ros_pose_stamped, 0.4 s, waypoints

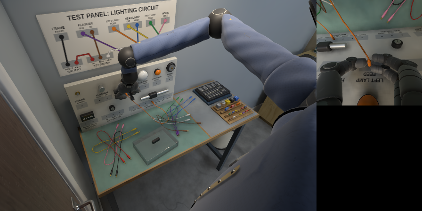R 884 -141 215, 51 -15 -85, 30 95 1, 10, tips 0 -17 159, 15 15 160, -15 15 159. Base. Camera 110 247 912, 57 -47 -68, -62 -79 3
pose: {position: {x: 0.8838, y: -0.1409, z: 0.2149}, orientation: {x: 0.147, y: 0.949, z: -0.039, w: 0.274}}
gripper: {position: 0.0098}
thumb: {thumb_x: 0.0000, thumb_y: -0.0174, thumb_z: 0.1587}
index: {index_x: 0.0152, index_y: 0.0150, index_z: 0.1598}
middle: {middle_x: -0.0152, middle_y: 0.0148, middle_z: 0.1594}
base: {forward: 0.0000, left: 0.0000, turn_left: 0.000}

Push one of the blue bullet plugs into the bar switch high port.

pose: {position: {x: 0.8823, y: -0.1401, z: 0.2168}, orientation: {x: 0.146, y: 0.950, z: -0.038, w: 0.274}}
gripper: {position: 0.0153}
thumb: {thumb_x: 0.0000, thumb_y: -0.0195, thumb_z: 0.1586}
index: {index_x: 0.0152, index_y: 0.0188, index_z: 0.1602}
middle: {middle_x: -0.0152, middle_y: 0.0174, middle_z: 0.1600}
base: {forward: -0.0003, left: 0.0000, turn_left: 0.000}
